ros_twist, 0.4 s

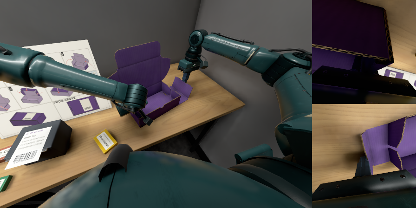R 518 -306 57, -4 11 -99, -30 94 12, 0. L 439 7 23, 54 17 -82, -30 95 0, 16. Base. Head -16 48. Camera 104 -22 399, 65 -19 -74, -28 -96 0

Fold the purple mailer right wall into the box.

right_twist: {linear: {x: -0.006, y: 0.013, z: -0.057}, angular: {x: 0.39, y: 0.13, z: 0.05}}
right_gripper: {position: 0.000}
left_twist: {linear: {x: 0.000, y: 0.000, z: 0.000}, angular: {x: 0.00, y: 0.00, z: 0.00}}
left_gripper: {position: 0.015}
cmd_vel: {linear: {x: 0.000, y: 0.000}, angular: {z: 0.000}}
head: {pan: 0.00, tilt: 0.00}
